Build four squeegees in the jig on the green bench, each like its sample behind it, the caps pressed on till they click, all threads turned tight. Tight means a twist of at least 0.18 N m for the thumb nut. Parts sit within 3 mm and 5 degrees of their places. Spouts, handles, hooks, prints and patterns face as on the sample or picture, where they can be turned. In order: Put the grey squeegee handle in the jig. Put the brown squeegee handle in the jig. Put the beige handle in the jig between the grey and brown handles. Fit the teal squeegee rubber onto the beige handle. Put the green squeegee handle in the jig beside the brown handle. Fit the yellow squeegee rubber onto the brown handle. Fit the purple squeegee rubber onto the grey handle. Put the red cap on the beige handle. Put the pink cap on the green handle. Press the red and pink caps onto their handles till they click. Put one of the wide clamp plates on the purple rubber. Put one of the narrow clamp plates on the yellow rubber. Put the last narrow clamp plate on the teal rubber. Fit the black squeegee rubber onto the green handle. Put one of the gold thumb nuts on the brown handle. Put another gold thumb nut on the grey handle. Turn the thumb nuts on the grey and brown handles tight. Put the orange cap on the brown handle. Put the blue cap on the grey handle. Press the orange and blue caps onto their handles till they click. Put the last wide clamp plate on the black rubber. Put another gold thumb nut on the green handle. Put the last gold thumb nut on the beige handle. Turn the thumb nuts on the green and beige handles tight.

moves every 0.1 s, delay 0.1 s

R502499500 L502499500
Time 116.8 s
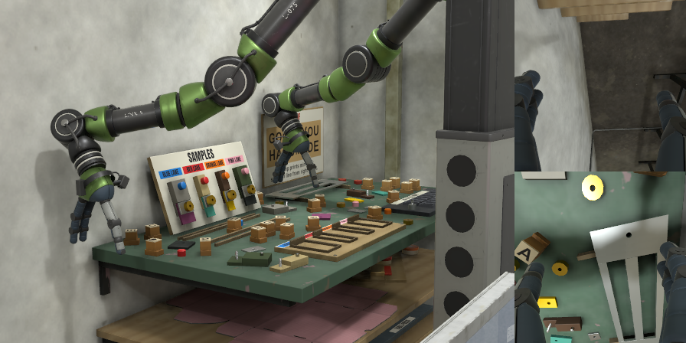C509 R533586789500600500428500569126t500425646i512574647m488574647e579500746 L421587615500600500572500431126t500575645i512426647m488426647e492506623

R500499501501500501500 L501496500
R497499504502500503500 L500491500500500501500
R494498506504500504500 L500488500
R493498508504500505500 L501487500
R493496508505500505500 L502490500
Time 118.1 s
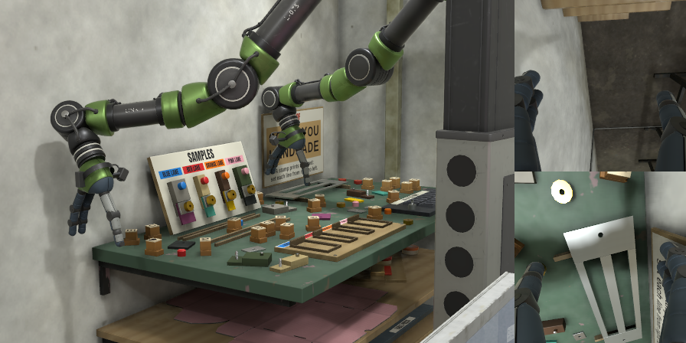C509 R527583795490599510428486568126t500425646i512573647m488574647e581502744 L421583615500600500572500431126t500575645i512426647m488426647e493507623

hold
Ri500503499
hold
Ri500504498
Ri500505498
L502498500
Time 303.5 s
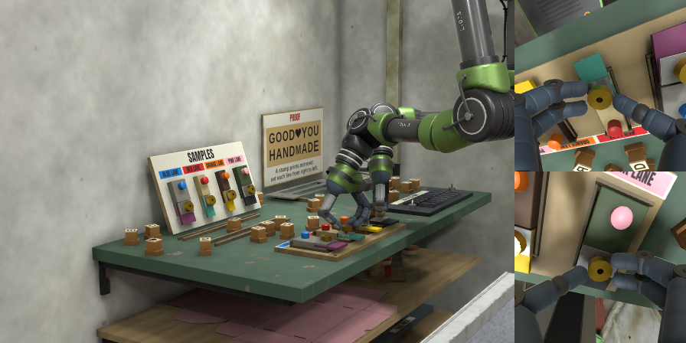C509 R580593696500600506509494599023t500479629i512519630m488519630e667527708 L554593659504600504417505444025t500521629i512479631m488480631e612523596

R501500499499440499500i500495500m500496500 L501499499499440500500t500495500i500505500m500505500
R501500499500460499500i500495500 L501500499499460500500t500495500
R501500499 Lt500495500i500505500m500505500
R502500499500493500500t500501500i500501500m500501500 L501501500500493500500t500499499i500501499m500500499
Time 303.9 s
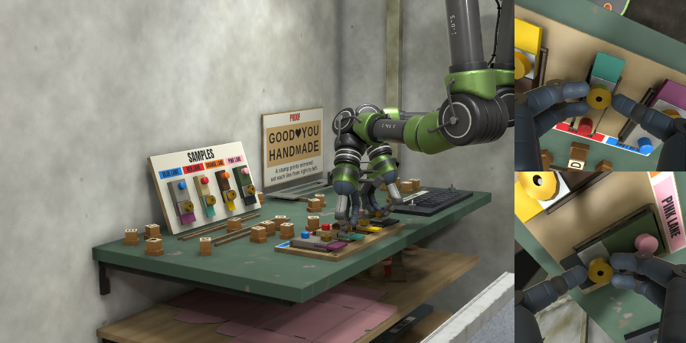C509 R579593696496600504445494583022t500478629i512517630m488517630e658527708 L554593659501600505470505405020t500519630i512482631m488482631e608526604

R502501499500506500500t500504498i500499499m500499499 L501501500500506500500t500496497i500503498m500503498
R501502500500526500500t500507497i500497498m500496498 L501502500500527499500t500492495i500505497m500505497
R500502500500546500500t500509495i500494497m500494497 L501503500500547499500t500491495i500506497m500506497
R500502500500560500500t500505498i500497499m500496499 L501502500500560500500i500507497m500507497
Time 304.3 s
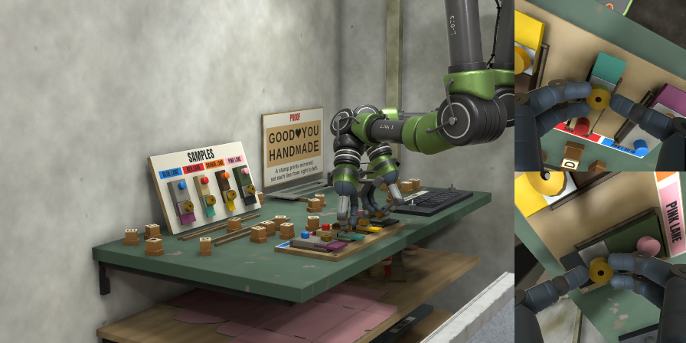C509 R580593696497600505447494585018t500481628i512516630m488517630e658527708 L554593659501600505468505405018t500518628i512483630m488483630e608526604

R501501499499565500500t500505498i500496499m500495499 L501502499500565500500m500506498
R501501499499567501500t500506498m500494498 L501502499500567501500
R501501499499567501500t500507497i500495498 L501501499499568501500
R500501500499568501500 L501501499500568501500
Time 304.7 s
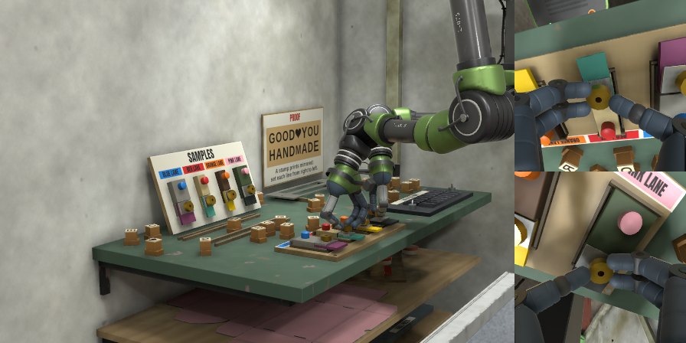C509 R579594696501600506513494599017t500482627i512515629m488516630e667527708 L554593660505600503415506447017t500517628i512483630m488483630e612523596

R500501500499566501500 L501502499500567501500
R500500499499563501500 L501501499500563501500
R500500499500557502500 L501501499500558502500
R499500499499541502500 L500501499501542502500
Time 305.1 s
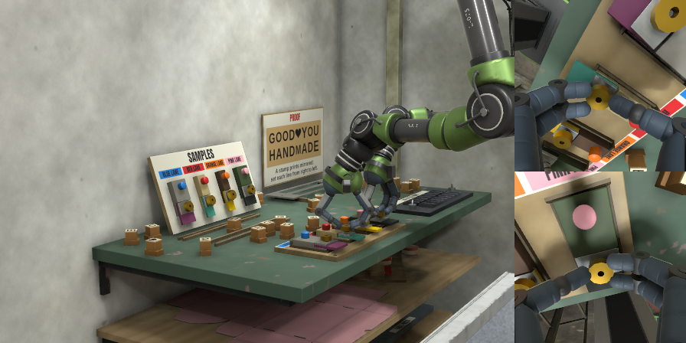C509 R580594696505600504576494564016t500482627i512515629m488516630e675526709 L554593660507600498402507518017t500517628i512483630m488483630e619521590

R499500499500524502500
L500502499501510501500
hold
hold
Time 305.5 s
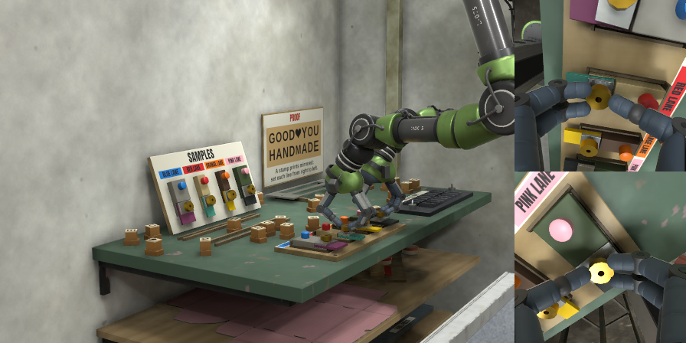C509 R580594696505600502594495533016t500482627i512515629m488516630e678526710 L554593660504600497415505552017t500517628i512483630m488483630e623519590

hold
hold
R500499499t500503499i500496499m500496499 L500500498t500496499i500504499m500504499
R500498499500497500500t500501500i500499500m500499500 L500499498500497500500t500499500i500501500m500501500
R500497499500482500500t500499500i500501500m500501500 L500498498500482500500t500501500i500499500m500499500
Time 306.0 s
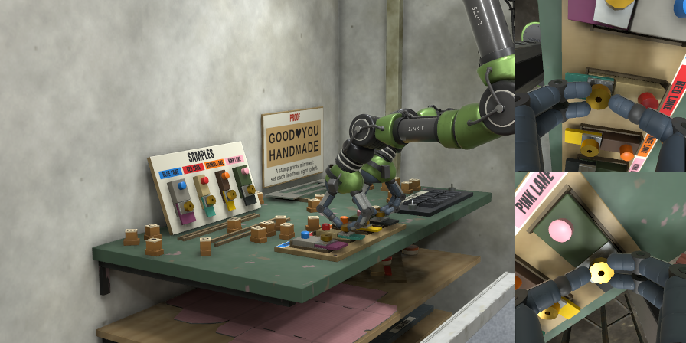C509 R579593696505600502594495532017t500482628i512516630m488517630e678526710 L554593660504600497415505552017t500517628i512483630m488483630e624519590

R501498499500465500500t500497500i500503500m500503500 L501499498500465500500t500503500i500497500m500497500
R501498499500450500500 L501499499500450500500
R501499500500437500500 L500499499500438501500
R500499500500428500500 L499498500500429501500t500500499
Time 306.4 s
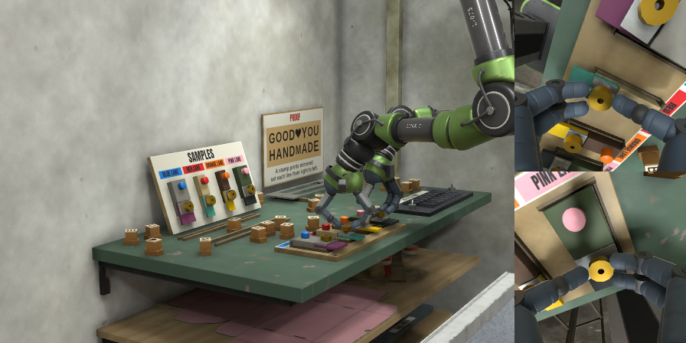C509 R580593696505600504575494565022t500479628i512518630m488519630e677526709 L554593659506600498402506517023t500521629i512481630m488481630e620520590

R500499500499423501500 L499498501500423502500
R499499499499421501500t500501500i500502500m500501500 L500499501500420502500t500499499
R500499499499420500500t500500501 L500499501500420501500
R501499499499427499500t500498501i500496500m500495500 L500499500499428501500t500497501i500505500m500504500
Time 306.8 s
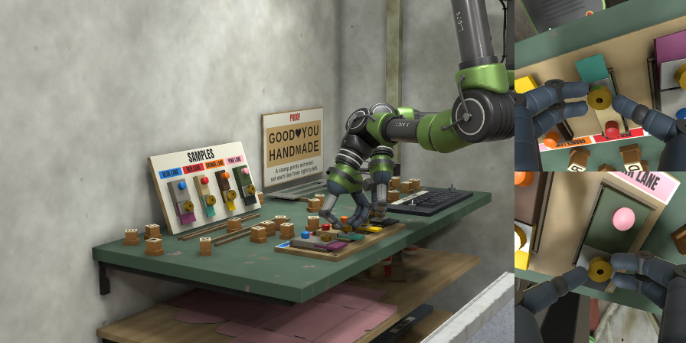C509 R580593696499600506501494600023t500479628i512519630m488520630e667527708 L554593659504600504422506437023t500520628i512480630m488480630e612523595

R501500499499450499500t500498501m500495500 L501500499499450500500t500497502
Rm500495500 Li500505500m500504500
R501501500500490499500t500501500i500501500m500500499 Lt500501500i500500499m500499500
R501501500500504499500t500505498i500499499m500498498 L501501500500504499500t500498498i500502499m500502499
